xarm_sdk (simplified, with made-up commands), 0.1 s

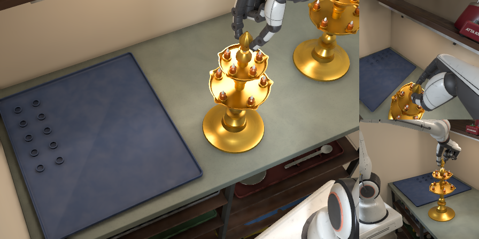R 501 -89 369, 0 30 -95, 100 8 2, 12, tips 21 44 176, 21 91 178, 9 64 89, -14 61 80, -31 59 73. Base. Camera -40 506 1182, 46 -34 -82, -60 -80 -1
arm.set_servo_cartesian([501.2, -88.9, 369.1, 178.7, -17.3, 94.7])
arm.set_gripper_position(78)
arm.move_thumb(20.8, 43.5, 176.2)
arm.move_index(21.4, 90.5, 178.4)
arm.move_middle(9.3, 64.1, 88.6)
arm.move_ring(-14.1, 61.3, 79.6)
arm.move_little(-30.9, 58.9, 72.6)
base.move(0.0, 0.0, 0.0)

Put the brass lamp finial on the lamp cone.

arm.set_servo_cartesian([501.0, -89.4, 366.8, 178.8, -17.3, 94.7])
arm.set_gripper_position(0)
arm.move_thumb(23.1, 60.1, 171.6)
arm.move_index(23.6, 73.7, 173.8)
arm.move_middle(9.2, 63.3, 89.2)
arm.move_ring(-14.3, 61.7, 79.2)
arm.move_little(-29.9, 58.5, 73.5)
base.move(-0.1, 0.1, 0.0)
